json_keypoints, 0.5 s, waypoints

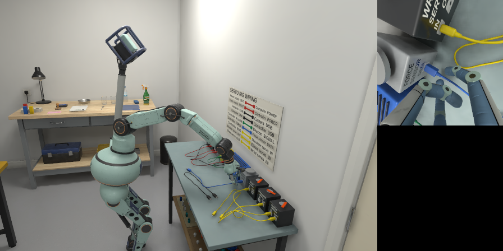R 596 -411 42, 40 -2 -92, -91 12 -40, 28, tips 0 28 101, 17 9 146, -17 9 147. Base. Camera -18 -1521 795, 25 91 -32, 97 -26 3
{"arm": {"points": [548.0, -408.3, 151.8, 617.7, -413.4, 51.4, 573.7, -407.8, 32.2], "thumb": [0.0, 28.3, 101.2], "index": [16.9, 9.3, 146.4], "middle": [-16.6, 9.2, 146.7]}, "base": [0.0, 0.0, 0.000]}

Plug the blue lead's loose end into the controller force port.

{"arm": {"points": [525.1, -397.5, 188.5, 591.0, -393.7, 85.4, 546.0, -396.0, 67.9], "thumb": [0.0, 28.3, 102.6], "index": [16.7, 9.3, 146.4], "middle": [-16.3, 9.2, 146.7]}}
